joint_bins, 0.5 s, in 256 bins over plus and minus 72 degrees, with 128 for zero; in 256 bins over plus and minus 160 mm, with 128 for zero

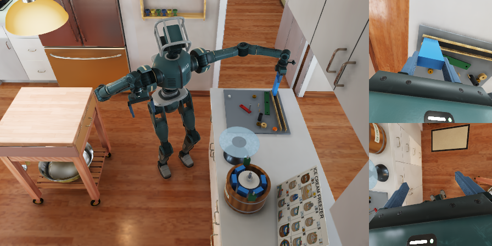R joints 129 77 -84 110 -80 107 -125, 390 -380 372, 42 0 -91, -32 -94 -15, 110. L joints 121 74 -123 41 98 -94 23, 376 710 173, 0 0 -100, 85 -53 0, 54. Torso joints 454. Base. Camera 1496 -750 1507, -59 34 -73, 50 86 0

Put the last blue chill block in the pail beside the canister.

128 128 128 128 128 128 128 255 139 119 136 135 122 110 110 108 128 128 128 128
